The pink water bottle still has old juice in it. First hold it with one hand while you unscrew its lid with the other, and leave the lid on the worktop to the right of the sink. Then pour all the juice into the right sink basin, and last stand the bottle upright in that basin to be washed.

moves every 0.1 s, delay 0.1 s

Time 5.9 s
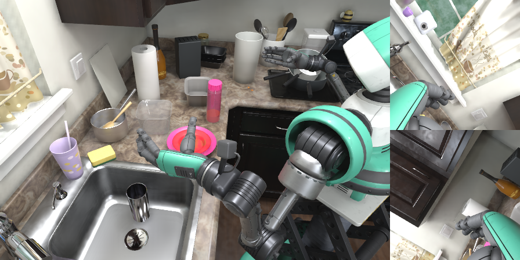C539 R578601494416483449448498586096t515488623i521606624m504606625r487607622l472604602e684672470 L483589363478492597597484520096t515512623i521394624m504394625r487393622l472396602e542670342

hold
R500500500497499499500t500502500i500499500r500497500l500498501 L500501504499502501500
R500501500493498497500t500508502i500496501m500498500 L501504510498505502500
R499503501486497494500t500502501i500498501m500497500 L502509522496511503500
R497505501478495490500 L502514535493516505500
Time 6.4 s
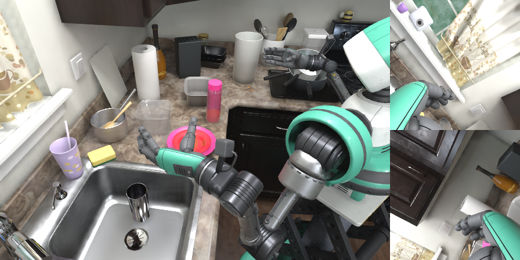C539 R578602494416480449446510584096t515493624i521603625m504605625r488604622l472602603e684672471 L483592368487494599598488513096t515512623i521394624m504394625r487393622l472396602e542671343

R496506501472493485500 L503518546492520507500
R495507500468492481500 L504520553491522508500
R494507500466493479500e488483526 L504521556490523508500
R494507500466494478500 L505521557490522507500
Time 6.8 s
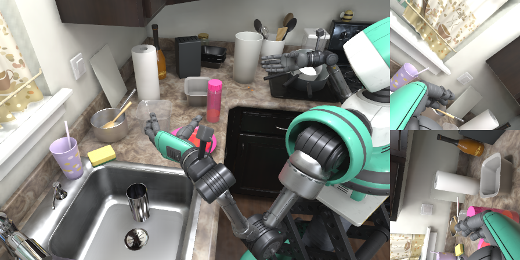C539 R576605494416477450447558562096t515491624i521603625m504604625r487604622l472602603e681666480 L486600389518508598598499482096t515512623i521394624m504394625r487393622l472396602e542672347

R493506500466494477500 L505521557491520507500
R493506500466495476500 L505521557492518508500
R492506500467497476500 L505521558492517508500
R492506500467499476500e478481519 L506521558492516507500
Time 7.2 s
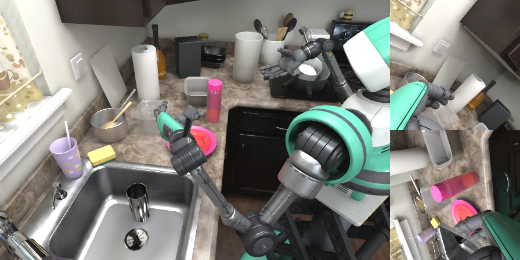C539 R573608494412481456470594518096t515491624i521603625m504603625r487604622l472602603e675657491 L489610413543522587589505455096t515512623i521394624m504394625r487393622l472396602e539671349

R491506499467500476500e476483515 L506522557492515506500
R491506498467501476500e477484513 L506522557493514506500
R490505499468503476500e479485510 L506522557493513507500
R490505499467505476500e480488507 L507523557493512506500
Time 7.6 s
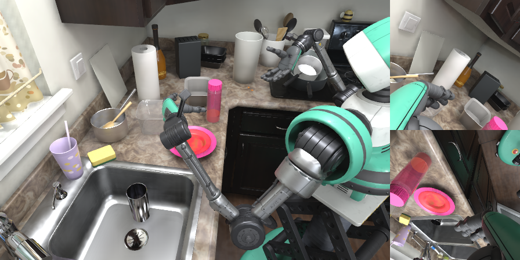C539 R569611494407492465504595469096t515491624i521603625m504603625r487604622l472602603e665651497 L493620437558536573576507435096t515512623i521394624m504394625r487393622l472396602e532667353

R490505499467507476500e482491504 L507523557493510506500
R489506499467509477500e484495502 L508524557493509506500
R489505498468511478500e486497501 L508524556493508505500
R488505498468512478500 L508525556494506505500
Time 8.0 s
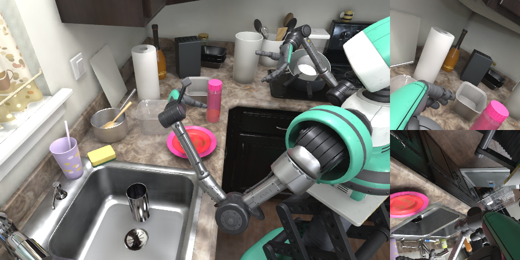C539 R564614494403510477524564427096t515491624i521603625m504603625r487604622l472602603e658648498 L497630461566547559564506424096t515512623i521394624m504394625r487393622l472396602e524663363

R488504499468514479500 L509527555494505505500
R488505498468517480500 L510528554494504504500
R488505498471518482500 L510527550494503503500
R489505498474517484500 L510526545495501503500
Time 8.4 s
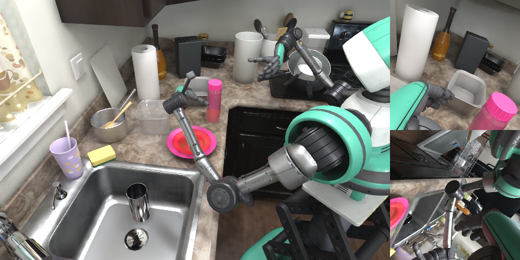C539 R558617494405530490515516402096t515491624i521603625m504603625r487604622l472602603e656648497 L501642483567555549558502418096t515512623i521394624m504394625r487393622l472396602e521660377

R491503498480514487500 L508522534497500502500
R494502499487510492500e499504497 L506515523498499502500
R497501499493505496500 L503508512
hold
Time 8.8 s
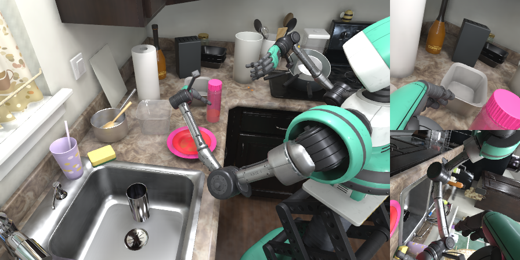C539 R555619494409541497500493400096t515491624i521603625m504603625r487604622l472602603e656650496 L503649494566559547558500418096t515512623i521394624m504394625r487393622l472396602e523660385

hold
hold
L500500500m500501500r500501500
L503503502t500496501i500505501m500505500r500505500l500503502
L507507505r500505500
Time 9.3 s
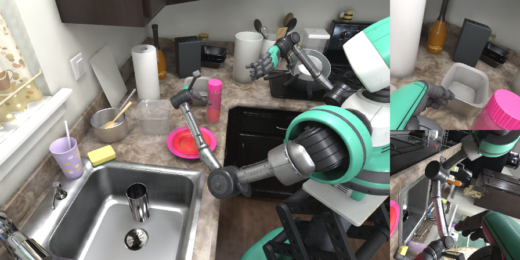C539 R555619494409541497500493400096t515491624i521603625m504603625r487604622l472602603e656650496 L504650494566559547558500419096t515511623i521396625m504396625r488395622l472396603e523660385

L513512511t500496501i500505501m500505500r500505500l500503502
L519516516t500494500i500505500m500505500r500505500l500504502
L525520519t500496501i500502500m500501500l500504502
L528521521t500486502i500506501m500503500r500503500
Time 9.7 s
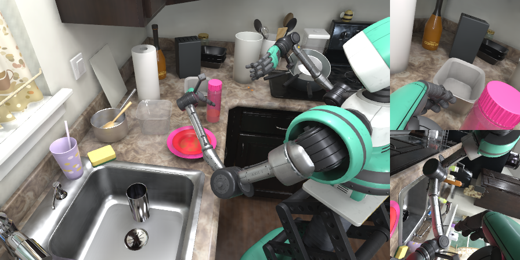C539 R555619494409541497500493400096t515491624i521603625m504603625r487604622l472602603e656650496 L511657500566559547558500419087t515504625i521403625m504401625r488402622l472402605e527663387

L526519519t500497500i500501500m500501500r500501500
L522515515t500489501i500506501m500504500
L515510511t500506498i500498499m500501500
L510507507t500506499
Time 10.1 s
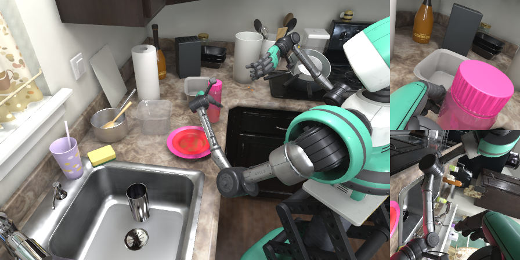C539 R555619494409541497500493400096t515491624i521603625m504603625r487604622l472602603e656650496 L521664507566559547558500419075t515496626i521407626m504404625r488403622l472403606e531666390

L505503503
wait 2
L500500500
Lt500498500i500504500m500503500r500503500
Lt500492500i500509500m500508500r500508500l501505502
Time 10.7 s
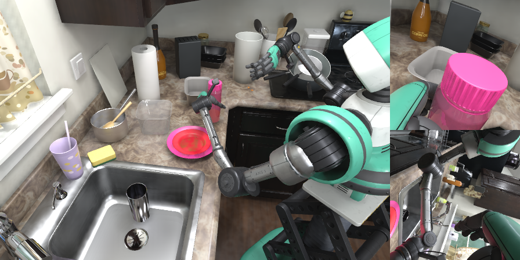C539 R555619494409541497500493400096t515491624i521603625m504603625r487604622l472602603e656650496 L522665508566559547558500419082t515502625i521405625m504404625r488404622l472403606e532666391

Lt500489500i500513500m500512500r500512500l501508503
Lt500489500i500513500m500512500r500512500l500508503
Lt500489500i500513500m500512500r500512500l500509501
Lt500490500i500511500m500498500r500498500l500512500
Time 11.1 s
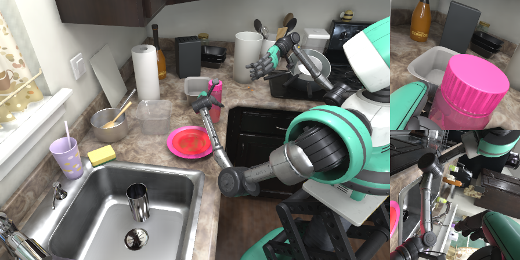C539 R555619494409541497500493400096t515491624i521603625m504603625r487604622l472602603e656650496 L522665508566559547558500419055t515490625i521421625m504418625r488418622l472413609e532666391

Lt500502500i500505500l500511500
Lt500496500i500502500m500503500r500501500
Lt501483498i500508499m500509499r500502500
Lt502470495i499514497m500512498r500504500
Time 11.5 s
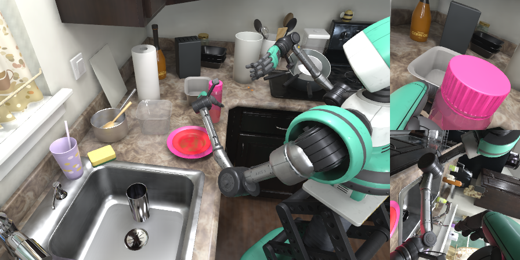C539 R555619494409541497500493400096t515491624i521603625m504603625r487604622l472602603e656650496 L522665508566559547558500419053t515489625i521423626m504419626r488416622l472423609e532666391

L500499499t502469494i499516497r500504500l500501500
R498500500497502499500 L499495499500500502500t502469493i499519496m500512498
R495501501493504497500 L497491499501500504500r500505499l501502500
R491502502487508494500 L495485498501500508500m500512498
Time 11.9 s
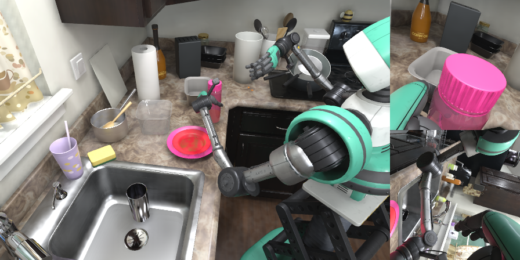C539 R554619494409542497497488401096t515491624i521603625m504603625r487604622l472602603e656650496 L521664508564561547558502419043t517483624i520428625m504422625r487418622l472423609e531666390

R488502502482512491500 L492482496501499513500t500473494i500516497m500510498r501506499l502504500
R487501503478515489500 L490481496502499517500
R487500503476518488500 L489483495502499519500
R486501504475520488500e501504497 L488488495502499520500
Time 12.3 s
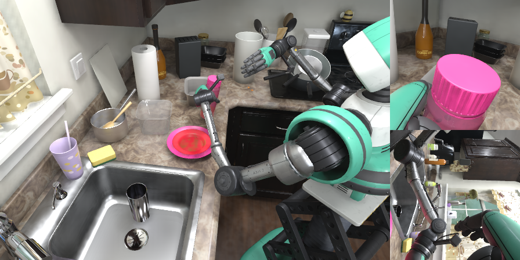C539 R549620496417555501473460412096t515491624i521603625m504603625r487604622l472602603e655651496 L516657507548572550557517420043t517485624i521429625m504423625r488419621l472423609e528663389

R483504504476521489500e500505497 L489493495502499520500t499471494i500514497r500505500
R477510504477522489500e497504497 L489499495502499520500
R471517504478523490500 L489504495502499520500
R469520503482520492500 L490507495502499518500
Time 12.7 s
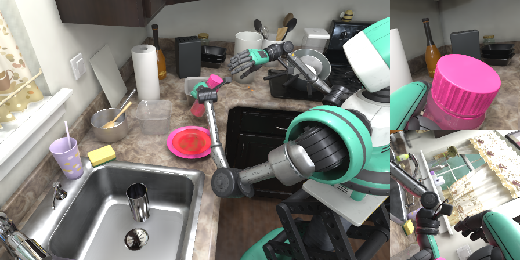C539 R540625498427569504442441444096t515491624i521603625m504603625r487604622l472602603e654652494 L510657505524582553550536421044t517485624i521429625m504423625r487419622l472423609e526663385

R472521503487516494500 L492510496501499515500
R479516502492511496500 L495509497501500511500
R487511501496507498500 L497508498501500507500t498471494l503503500
R495505500 L499504499
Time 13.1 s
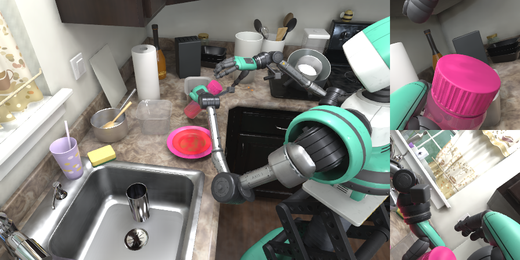C539 R531632499433574505430439464096t515491624i521603625m504603625r487604622l472602603e649653492 L507661504509584554544545422044t517485624i521429625m504423625r487419622l472423609e526664381

R499501500
hold
R500500500500500500500 Lt497471494
Rt500504500i500497500m500497500r500497500
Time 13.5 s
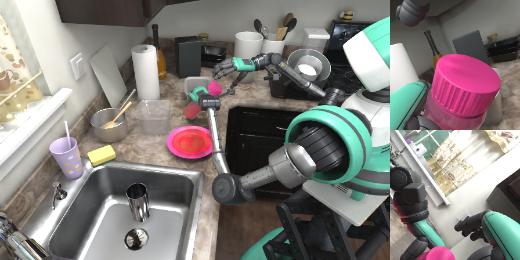C539 R530633499433574506430438465096t515491624i521603625m504603625r487604622l472602603e649654492 L507661504509584554544546423044t517485624i521429625m504423625r487419622l472423609e526664381

R498502500500500499500t500506500i500495500m500495500r500495500l500496502
R495504500501500498500t500506500i500495500m500495500r500495500l500493503
R490509499501500498500t500504500i500495500m500495500r500495500
R486513499501501497500i500499500m500499500r500496500
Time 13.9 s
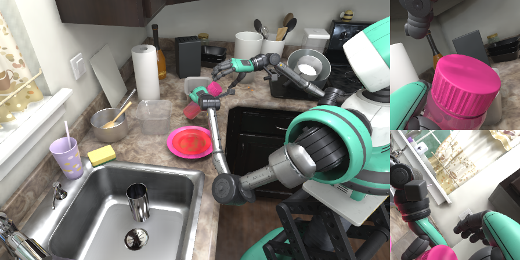C539 R528635500434575506428440464084t515498624i521596625m504598625r488598622l472596606e647653492 L507661504509584554544546423044t516485624i521429625m504423625r487419622l472423609e526664381

R485516500501501497500t500508501i500497500m500498500
R486515500t500501500i500499500m500498500l500501500
R490512500 Lt496471494l503503500
R494507500501500500500l500500501
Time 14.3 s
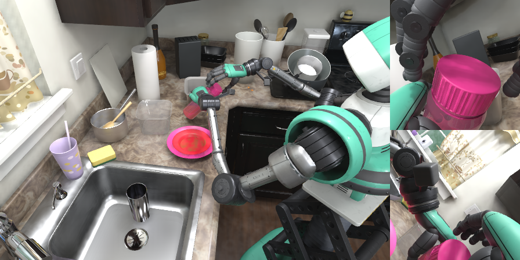C539 R522641500437577507426443464079t515501624i521594625m504595625r488595622l472597606e643653491 L507662504509584554544545423044t516485624i521429625m504423625r487419622l472423609e526664381

Rm500499500
R500500500
hold
hold
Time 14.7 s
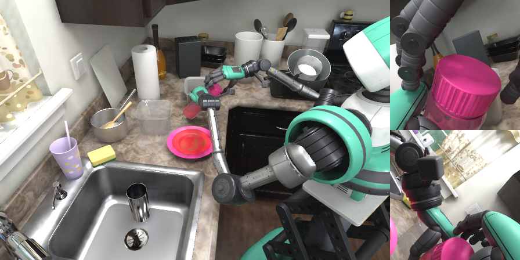C539 R521642500437577508426443464080t515500624i521594625m504594625r488595622l472594607e643653490 L507661504509584554544546423044t515485624i521429625m504423625r487419622l472423609e526664381

Rt500507500i500495500m500494500r500494500l500494502
Rt500512500i500489500m500489500r500489500l500489502
Rt500513500i500488500m500488500r500488500l500487501
Rt500512500i500488500m500488500r500488500
Rt500506500i500488500m500488500r500488500l500496498
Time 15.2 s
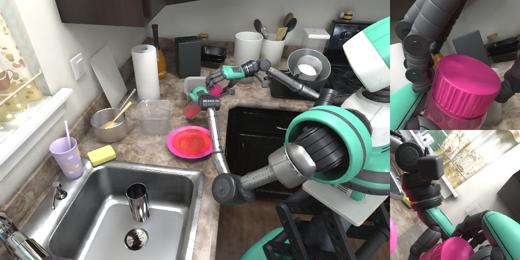C539 R521642500437577508426443464056t515511624i521583625m504583625r488583622l473579611e643653490 L507661504509584554544546423044t515485624i521429625m504423625r487419622l472423609e526664381

Ri500499500m500500499r500497500l500501499
Rt501518498i500495499m500499499l500502500 L500499499
R500500500t502531494i500489498m500496498
Rt502531493i499486498m500492498
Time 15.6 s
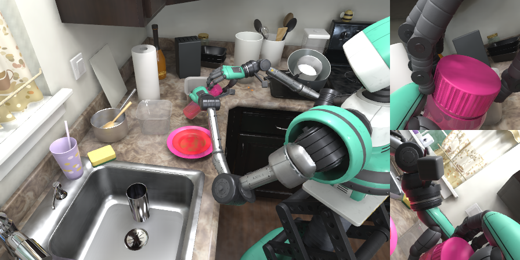C539 R521642500437577508426443464053t515514624i521581625m504582625r488578622l473580609e643653490 L507661504509584554544546423044t515485624i521429625m504423625r487419622l472423609e526664381

Rt502531493i499481497m500487498r500498500l500498500
Rr500496500l500496500
hold
Rt502531492
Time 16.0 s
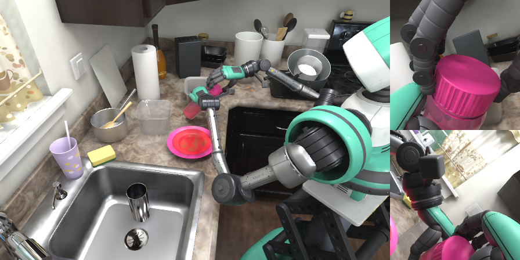C539 R521642500437577508426443464052t515514624i521580625m504582625r488575622l473577609e643653490 L507662503509584554544545422044t515485624i521429625m504423625r487419622l472423609e526664381

R500499500502498500500t502532492r500496499 L501499500500500501500
R500499500505494500500 L501499500499501501500
R501499500511487499500 L500500500498502501500
R501500500518478498500 L500500500497504501500
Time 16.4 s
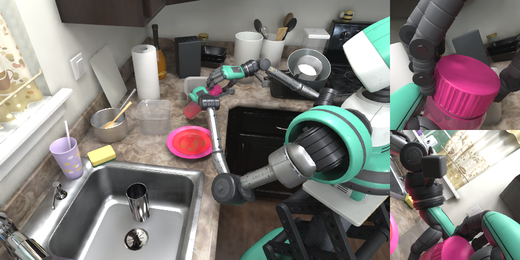C539 R521642500437577508428446457051t519515624i521580625m503581625r487573621l473576609e642651492 L507662503510584553543544422044t515485624i521429625m504423625r487419622l472423609e525663381

R501500500524470498500t495532492r500500501 L500500500495506501500
R502499500528465497500t490531492i501481497m502491498r500501500 L499499500493507501500
R502499500530463497500t487531492m503491498 L499499499493508501500
R502498501530463497500 L499499499493508501500m501509497l502502500
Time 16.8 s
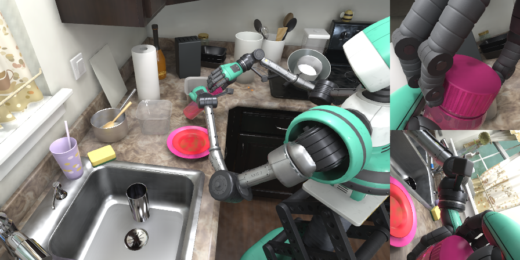C539 R522643501437577508455472415051t519515624i520581625m503581626r487573621l473576609e632639494 L507662503513587547536540416044t516485624i521429625m504423625r487419622l473423609e522660383

R501498502530464497500t495531492r500496499 L500500499493507501500
R500497502530464497500 L500500500493507501500
R500497502530464497500 L500500500493508502500
R500497501530464497500 L500500499494507502500
